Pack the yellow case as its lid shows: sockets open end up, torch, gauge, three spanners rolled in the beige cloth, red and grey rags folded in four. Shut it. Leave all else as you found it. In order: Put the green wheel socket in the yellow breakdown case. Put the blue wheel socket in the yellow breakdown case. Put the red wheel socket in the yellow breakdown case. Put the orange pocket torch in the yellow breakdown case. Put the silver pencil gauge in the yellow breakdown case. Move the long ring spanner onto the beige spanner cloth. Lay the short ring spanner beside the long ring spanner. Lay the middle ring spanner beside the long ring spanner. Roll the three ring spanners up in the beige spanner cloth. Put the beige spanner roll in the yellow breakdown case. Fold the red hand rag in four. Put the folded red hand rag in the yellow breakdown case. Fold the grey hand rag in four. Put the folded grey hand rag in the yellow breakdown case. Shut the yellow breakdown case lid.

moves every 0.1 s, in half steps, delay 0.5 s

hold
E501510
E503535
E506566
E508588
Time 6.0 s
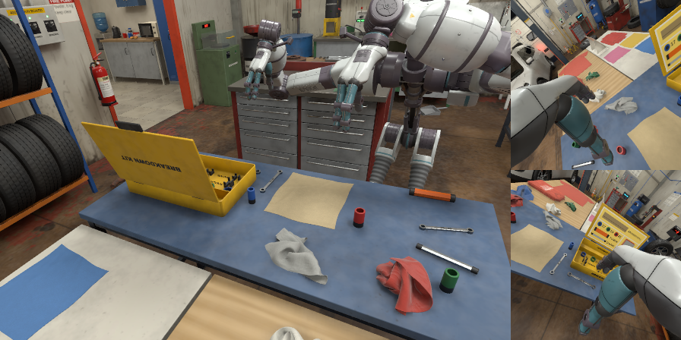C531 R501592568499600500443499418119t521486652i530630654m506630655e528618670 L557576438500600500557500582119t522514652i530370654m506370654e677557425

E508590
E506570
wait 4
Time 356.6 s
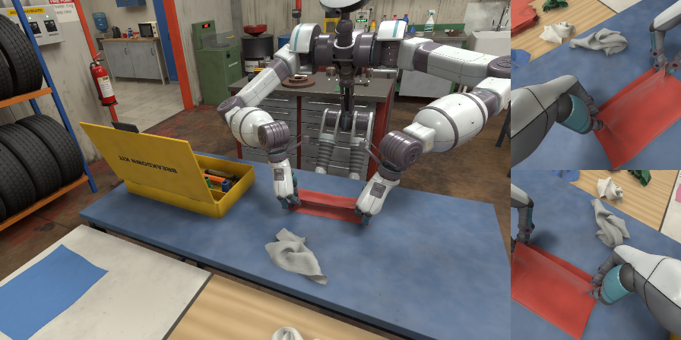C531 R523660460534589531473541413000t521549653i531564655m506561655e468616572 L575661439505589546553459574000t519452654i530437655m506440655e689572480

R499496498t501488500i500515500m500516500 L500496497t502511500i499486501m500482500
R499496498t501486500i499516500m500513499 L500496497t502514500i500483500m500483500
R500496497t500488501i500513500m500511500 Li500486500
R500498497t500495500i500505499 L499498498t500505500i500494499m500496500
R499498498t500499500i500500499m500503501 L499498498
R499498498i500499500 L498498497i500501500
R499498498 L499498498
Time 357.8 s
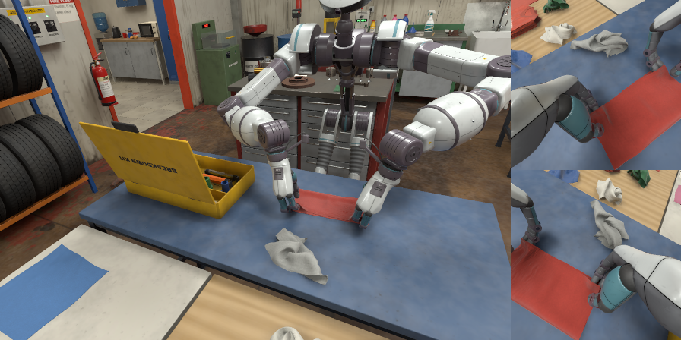C531 R523659460534589531473541413025t521536653i530580654m506580655e468616572 L575660438505589546553459574025t521465653i530419655m506420654e688572479

R492494486t500490500i500510500m500510500 L496498491t500507500i500492500m500493500
R490492480t500489500i500511500m500511500 L495496486i500495500m500495500
R487484475t500488500i500511500m500511500 L494494485
R490474473500498500500i500508500m500508500 L491490482
R491462474498494501500 L493482478
R498458477496490501500 L495474474500502500500
R508462487493482500500 L500464470498504501500
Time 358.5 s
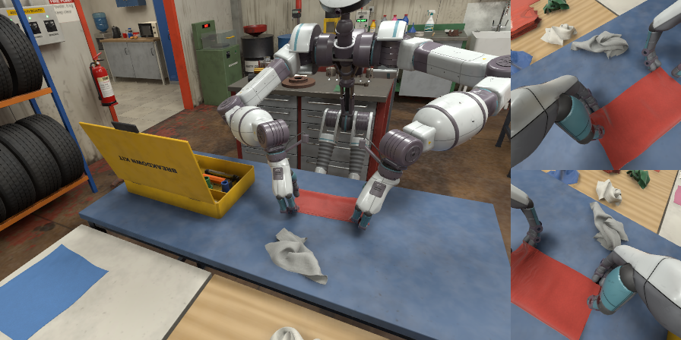C531 R522658458534589531474541413041t521528653i530588655m506589655e469615570 L574659437505589546553459574037t521471653i530413655m506413654e687572479

R520476497490474500500 L502460469497506502500e496482498
R528486504488468501500 L508462467494512505500
R531490505487466502500 L509468466492518506500
R534492505486466501500e498498501 L514474465490522507500
R535494507487466500500 L512478466489524506500
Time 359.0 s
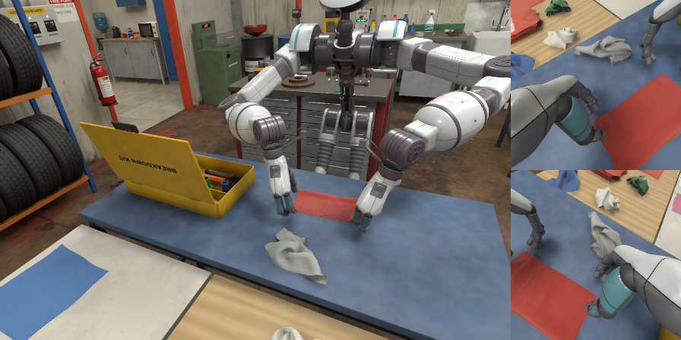C531 R520650451532589532478539411060t521518653i530598655m506598655e470610565 L572655431505589546554459574040t521472653i530412655m506412654e684571478

R532492506487466500500 L513480468488524507500
R530492507487466500500 L513482468488524507500
R532492509487466500500 L516480468489524508500
R533492508488466501500 L516480468489526508500
R532492506488466501500 L515480466489526508500
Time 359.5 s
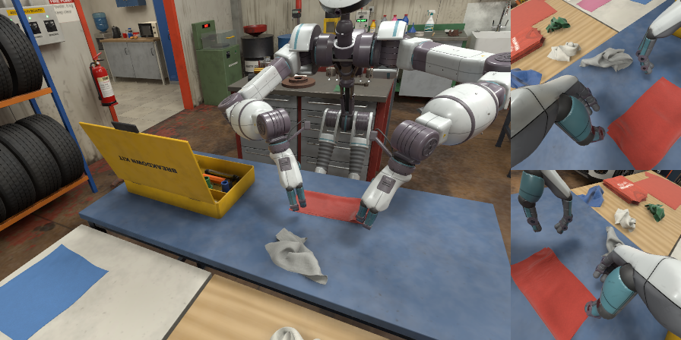C531 R527647452522593529504529404060t521518653i530598655m506598655e470610565 L575646422507592539566466567040t521472653i530412655m506412654e685569478

R532492506487464500500 L515482466489526508500
R530492507487464500500 L515482466488524507500
R533492508487466500500 L516482468488524507500e499500498
R533492508488466501500 L515480469489524508500e499498498
R532492509488466501500 L516480468489526508500
